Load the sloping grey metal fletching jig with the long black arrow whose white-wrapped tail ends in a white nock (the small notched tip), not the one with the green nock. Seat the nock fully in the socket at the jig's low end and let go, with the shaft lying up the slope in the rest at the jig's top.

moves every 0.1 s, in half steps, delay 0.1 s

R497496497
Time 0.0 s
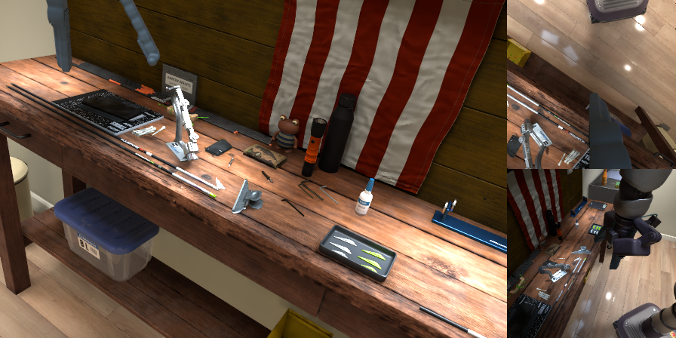C529 R434559414500600500403500477116e428433378

R499500499
R500508497e500512500
R498520496e499524499
R497532497e499536499
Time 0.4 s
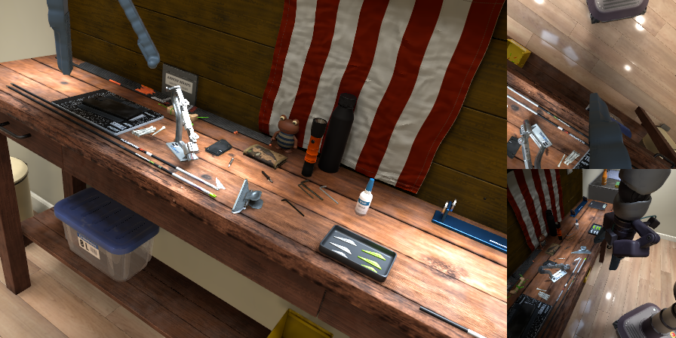C529 R434561414500600500403500477116e428435378

R499540499e500544503
R500548497e502548504
R498548496e502548504
R497542497e499544501
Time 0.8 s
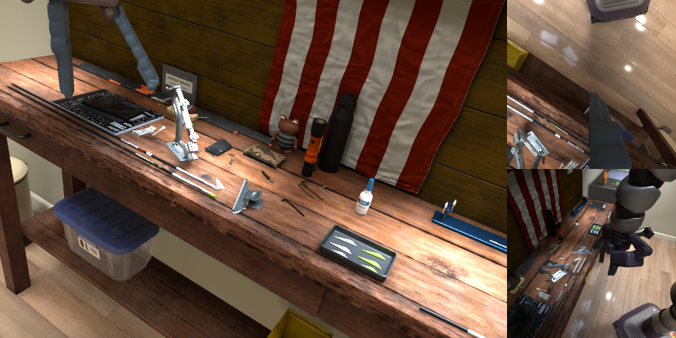C529 R435572414500600500403500477116e429445379

R497538497e499542499
R498536496e500542500
R500538497e500542500
R499538499e499542501
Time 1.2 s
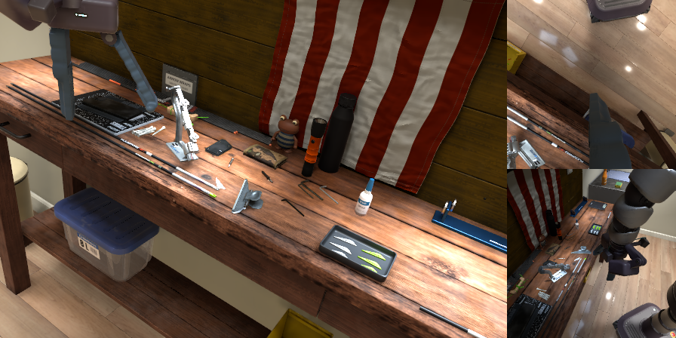C529 R434580414500600500403500477116e429452379

R497540497e499542501
R498538496e500540500
R500536497e500540500
R499536499e500540500
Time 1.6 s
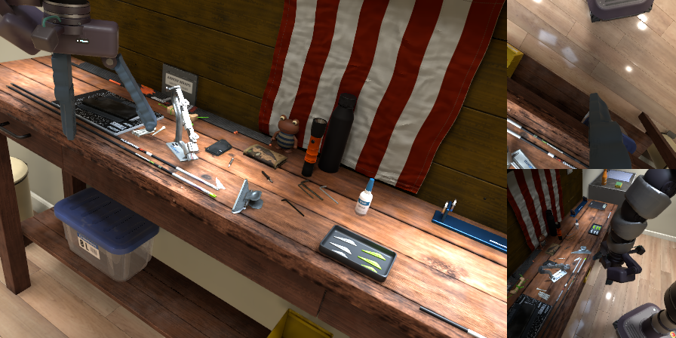C529 R434590414500600500403500477116e429464379

R499536499e500540500
R497536497e500540500
R498536496e499540499
R500532497e499538499
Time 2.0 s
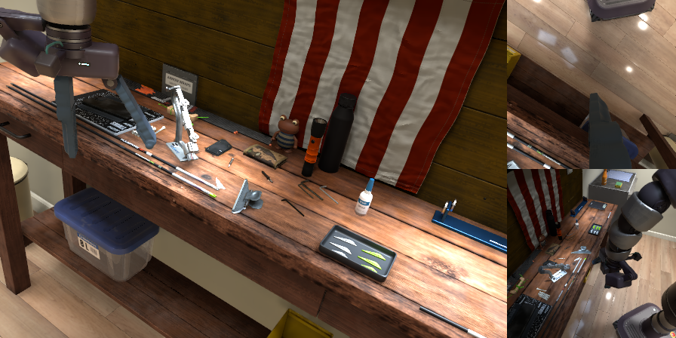C529 R434599414500600500403500477116e429473379

R499526499e498534496
R499516499e498524496
hold
R499498499
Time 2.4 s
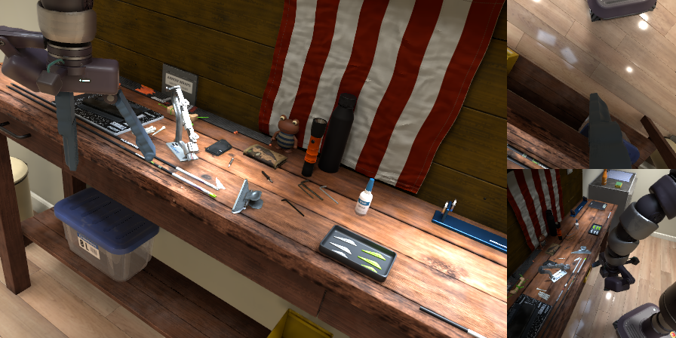C529 R434603414500600500403500477116e428478378

hold
hold
hold
R520498496503494497460
R541498497507486493460
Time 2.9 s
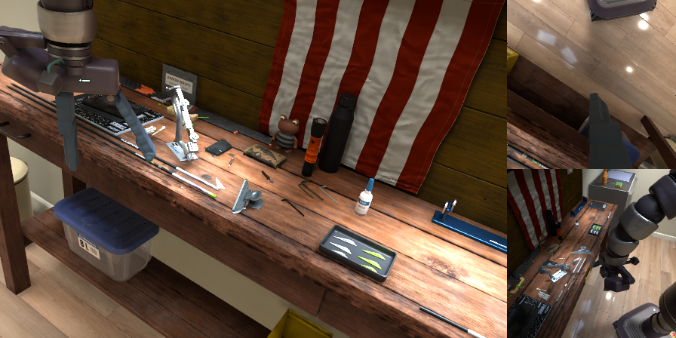C529 R435603414501600500403501477116e429478377

R559500495508478488460
R572500493509474487470
R578498495509472487500
R578498495509474487500
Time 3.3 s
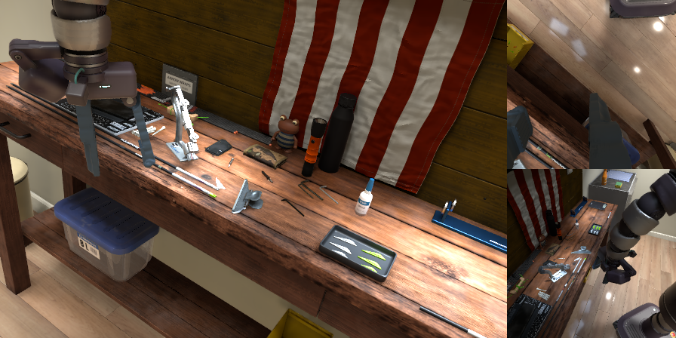C529 R449604413507599507408510461075e436478373

R576498494509474484500
R573498494509474484500
R575500492509472484500
R578500495511472485500
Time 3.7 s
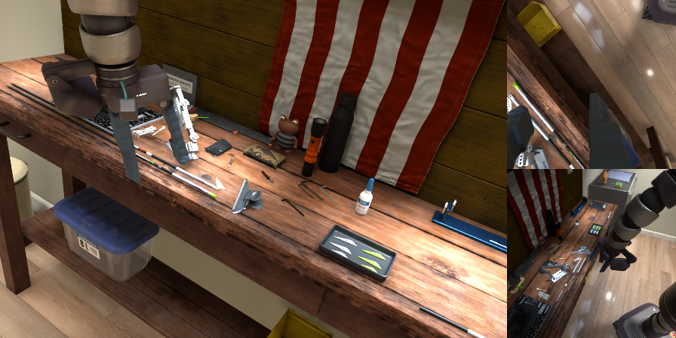C529 R466604413515598516420522444075e445479367

R576498494511474485500
R576496497511474485500
R576496497511472485500
R575496495511474485500
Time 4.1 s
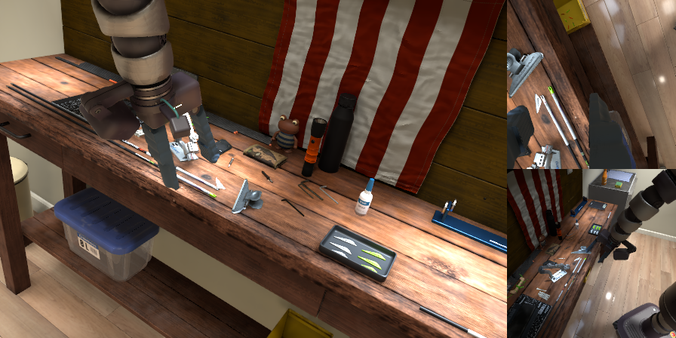C529 R481605412520595525433532432075e453481361

R564496496509478487500
R547496497507484490500
R527496497504490493500
hold
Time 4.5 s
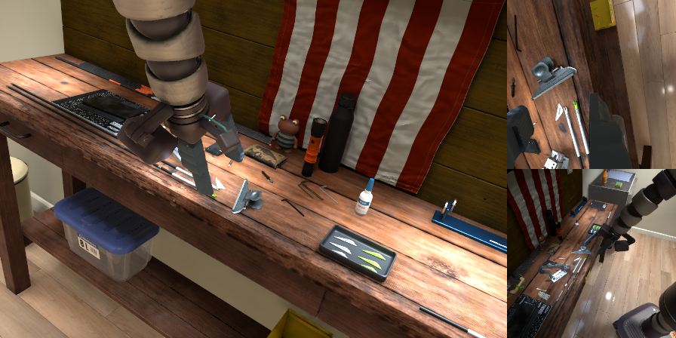C529 R495605412522591535450541424075e464484353

hold
R499496499501502499500
hold
hold
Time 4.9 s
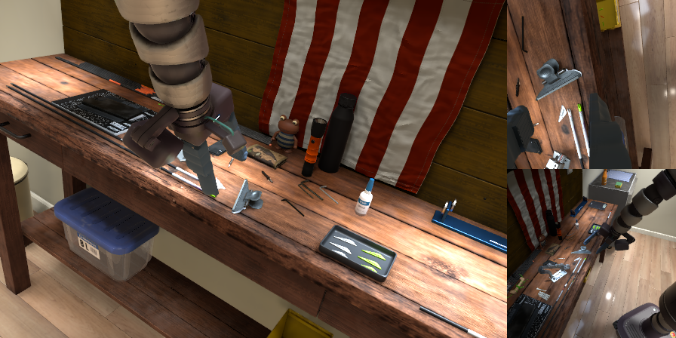C529 R496605412523591536451543424075e463484354

hold
hold
R496494496
hold
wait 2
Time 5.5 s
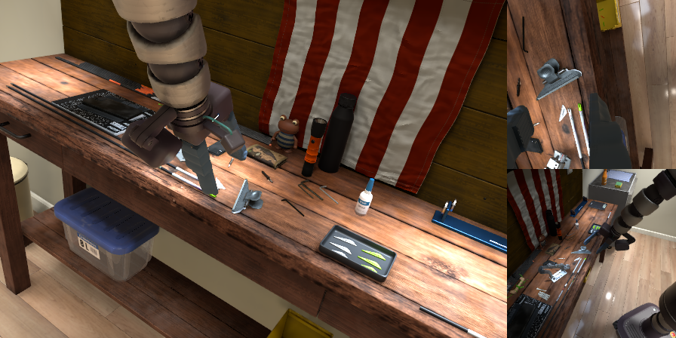C529 R496604411523590536450543424075e463483354

R507510510
R518524525
R527538538
R530544544
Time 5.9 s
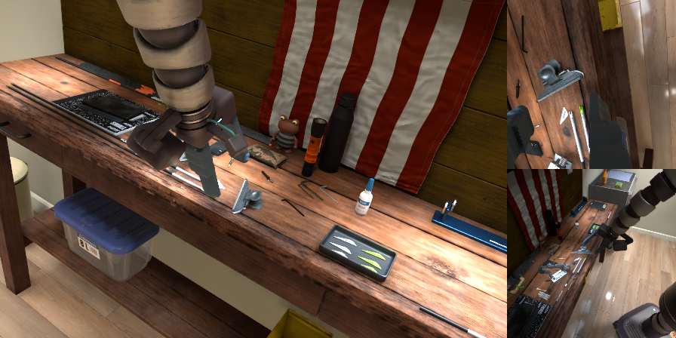C529 R498607414523591535450542424075e465487356

R529540543
R523530532
R512512516
R504498504
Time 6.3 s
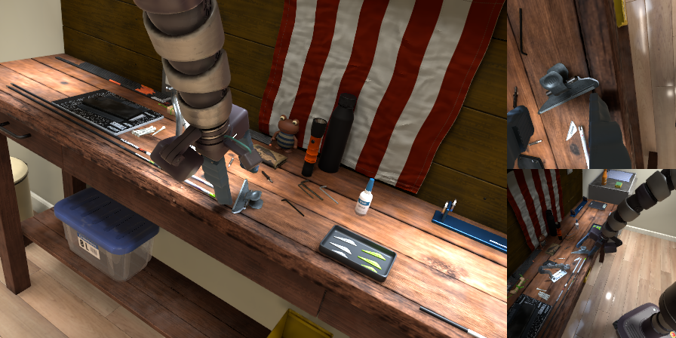C529 R504617423522591535450541424075e471498362

hold
R500498497
hold
hold
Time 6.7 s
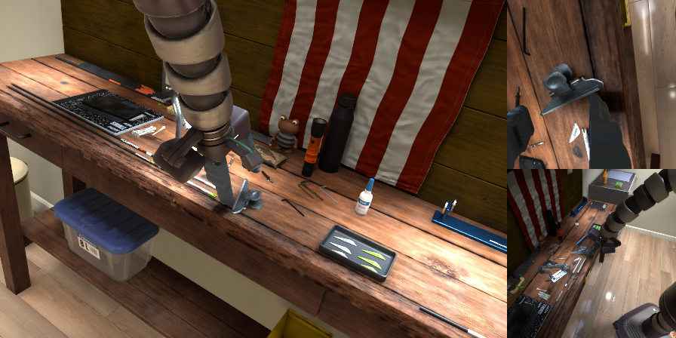C529 R504617423523591535451542424075e470498363

R499498499
R499500501
R499502504
R499504504
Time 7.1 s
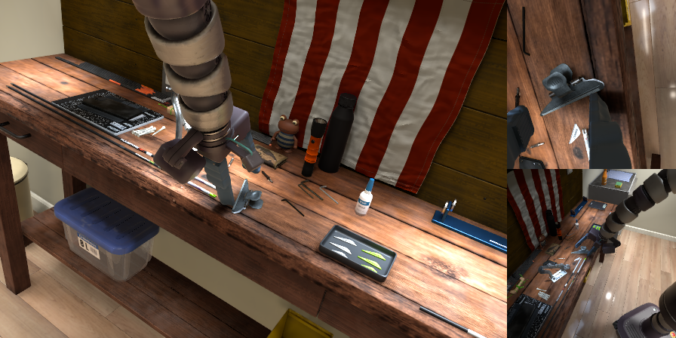C529 R505618424523591535450542424075e471499364

R497504503
R497502503
R497502503
R497504503
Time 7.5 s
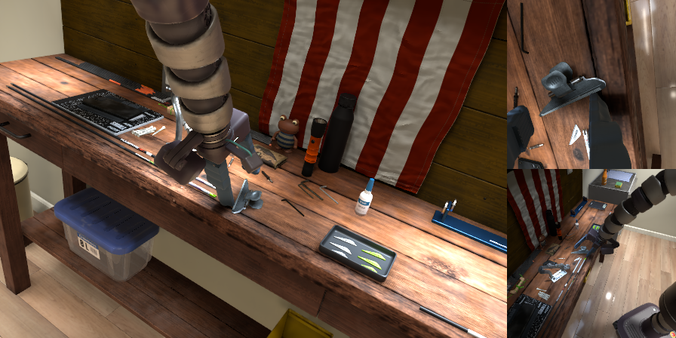C529 R505619425523591535450542424075e470500365

R496504504
R499496499
hold
hold
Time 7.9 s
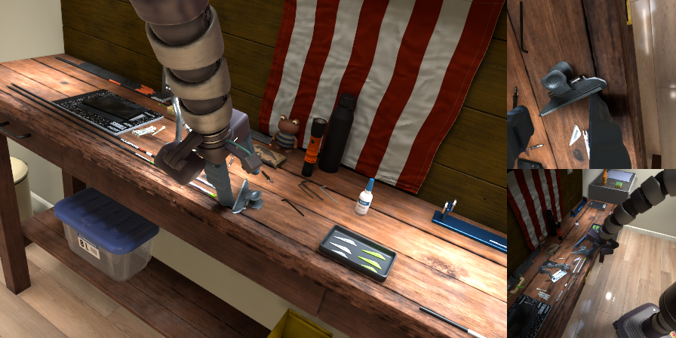C529 R505620426523591535450542424075e470501365

R497496497
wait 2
R486496503
R475496512
R465496520
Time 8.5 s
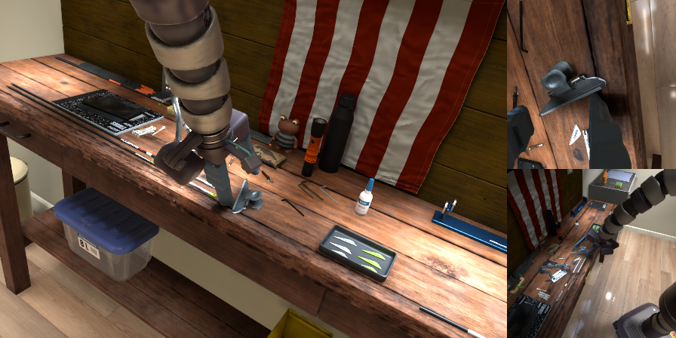C529 R503620426523591535450542424075e468500368

R460496523
R460496523
R468494520501500501510
R485490505
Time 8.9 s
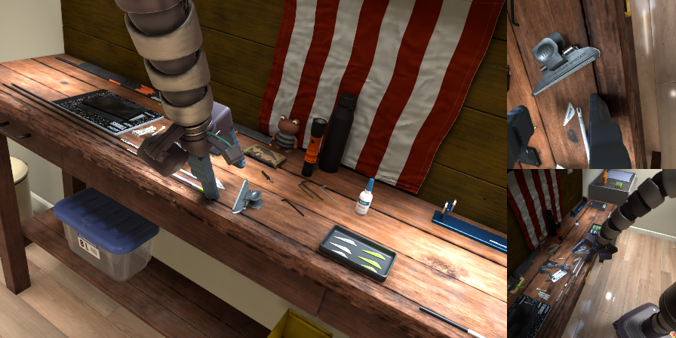C529 R495620432524591535451542424075e462499374

R497488489497502503500
R490488469492506506500
R477492457488508510500
R465500452484510512500
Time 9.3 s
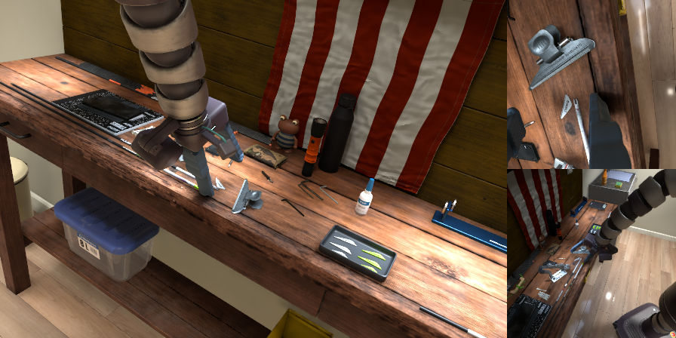C529 R492618428522592531447538424085e462496371

R464504459485510511500
R478502474489506506500
R493498490
hold
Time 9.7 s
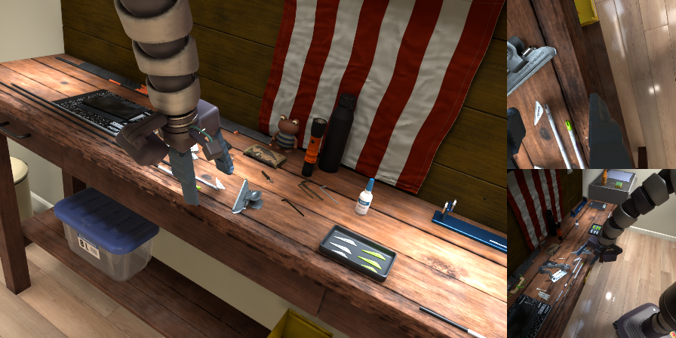C529 R487619421517596522441528425085e461495371

hold
R497504497
R497514497
R497524497
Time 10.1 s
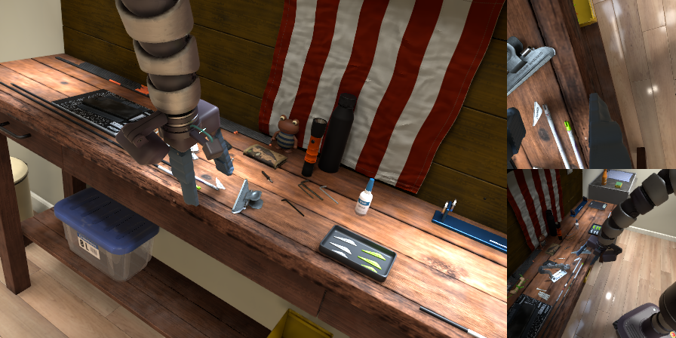C529 R487620421517596522441528424085e461496371

R497528497
R499524499500500500500
R499516499
R499506499
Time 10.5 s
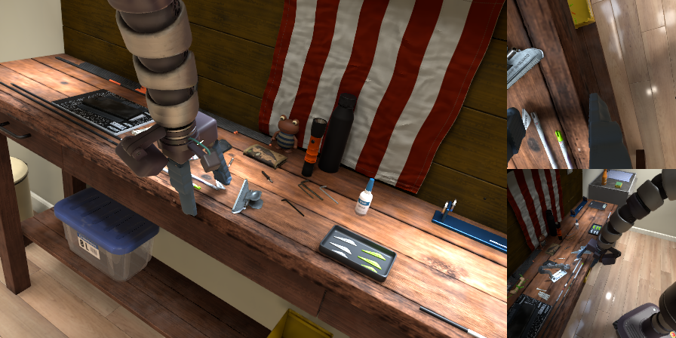C529 R487626421517596521440527424085e462501374

hold
hold
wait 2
R497498497
R497502497
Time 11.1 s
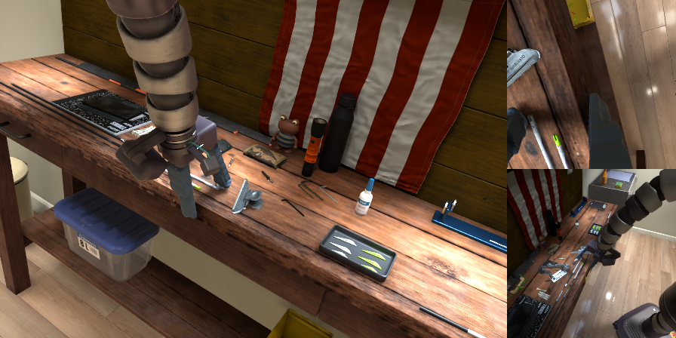C529 R487627422517596521440527424085e462501374

R500504497
R500506497
R499506499
R499496499
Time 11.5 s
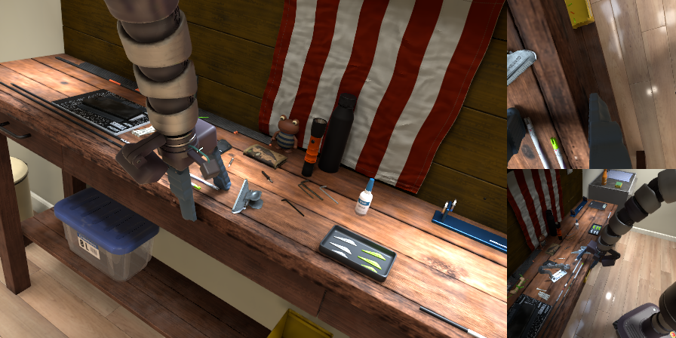C529 R487629422517596522440528425085e462502375

hold
hold
hold
hold
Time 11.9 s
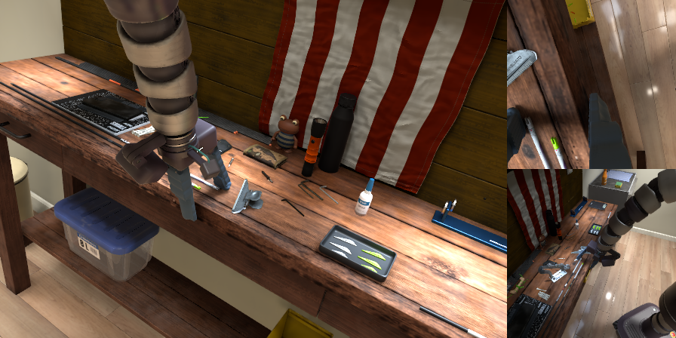C529 R487629422517596522441527424085e462502375

hold
R497496494
R493496490
R489496485
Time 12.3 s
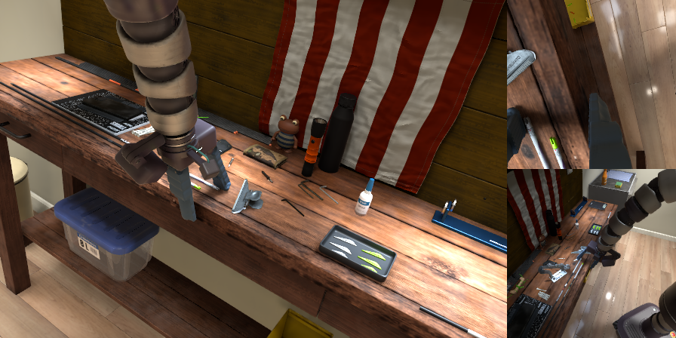C529 R486629421517596521440527424085e462502375

R494498489
R500502497
hold
hold
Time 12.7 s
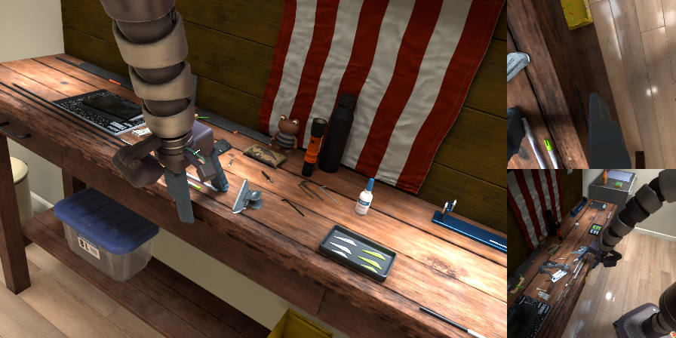C529 R486629420517596522441528425085e462502375

R500498500500500500496
R499496501500500500492
R497494500
R494496495499500501493
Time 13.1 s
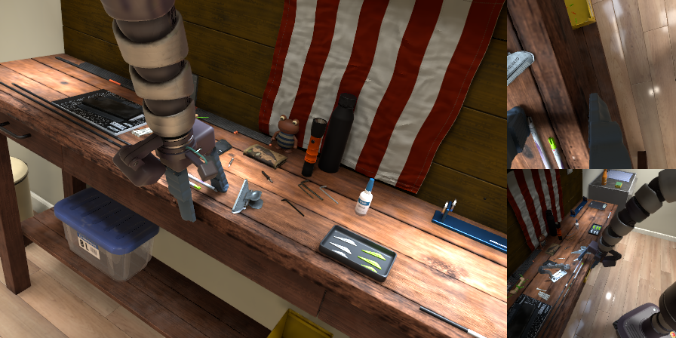C529 R486628421518596522441529425078e461502375

R494494495
R495496493499500501494
R496496496
R496496496499500501493
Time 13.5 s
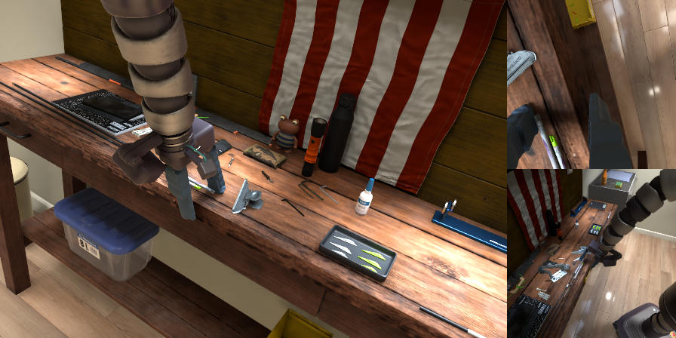C529 R486627420518596523441529425069e461501374

R497494497
R496496496497500503492
R497494497
R496496496499500501491
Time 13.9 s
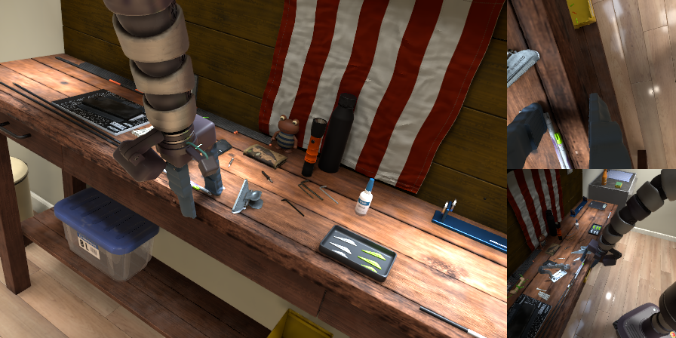C529 R486626421517596522441528425057e462500374

R497496497
R497498497499500501489
R499496499
R497496497497500500485
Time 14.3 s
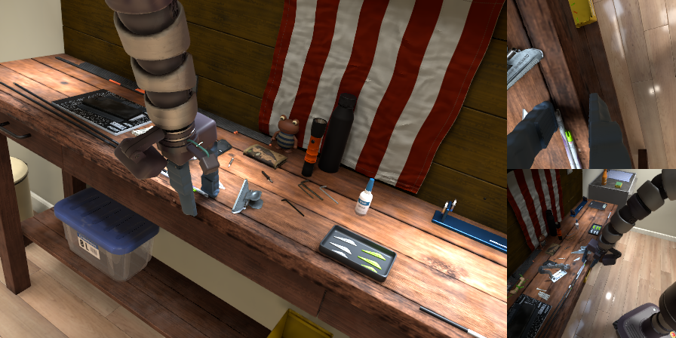C529 R487625422518596523441529425041e462500373

hold
R497498497499500501500
hold
R498500496499500501489
